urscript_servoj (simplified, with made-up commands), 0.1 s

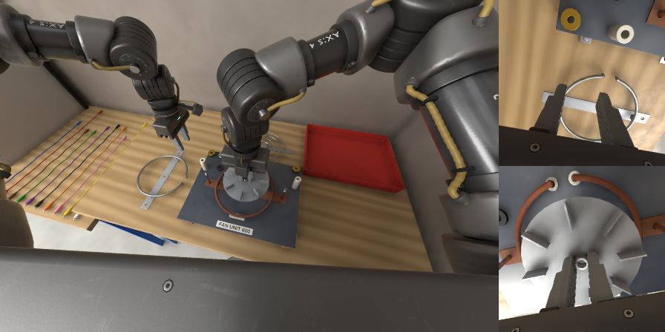R joints 112 -5 -101 114 -69 14 40, 374 27 162, 0 0 -100, -18 -98 0, 15. L joints 114 34 -115 110 -72 15 64, 502 251 163, 0 0 -100, -98 18 0, 36. Torso joints 749. Base. Head 3 55. Camera 122 5 583, 57 3 -82, 5 -100 0
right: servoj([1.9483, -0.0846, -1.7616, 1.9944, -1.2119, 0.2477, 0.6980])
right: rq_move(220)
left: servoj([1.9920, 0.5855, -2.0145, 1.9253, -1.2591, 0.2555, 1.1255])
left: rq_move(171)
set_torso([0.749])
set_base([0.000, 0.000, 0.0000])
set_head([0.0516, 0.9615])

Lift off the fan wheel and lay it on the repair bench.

right: servoj([1.9740, 0.0316, -1.7466, 2.1050, -1.2233, 0.2637, 0.6933])
right: rq_move(234)
left: servoj([1.9957, 0.5039, -1.9853, 2.0188, -1.2302, 0.2476, 1.3026])
set_base([0.000, 0.000, 0.0001])
